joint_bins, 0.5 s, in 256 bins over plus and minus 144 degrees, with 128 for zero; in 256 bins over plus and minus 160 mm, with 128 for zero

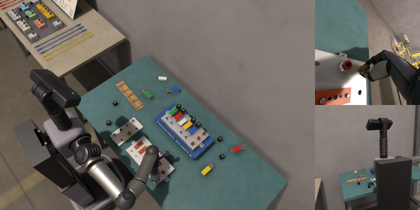R joints 127 88 34 122 -116 -106 153, 316 -396 899, 0 0 -100, -47 -88 -1, 5, tips 13 27 104, 14 52 105, 5 37 53, -9 36 47. Torso joints 796. Base. Camera 65 -663 2323, 33 39 -86, 81 -59 4

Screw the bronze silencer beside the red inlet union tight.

126 142 132 137 107 133 98 38 125 115 131 127 142 132 128 128 129 128 128 128 127 128 128 128
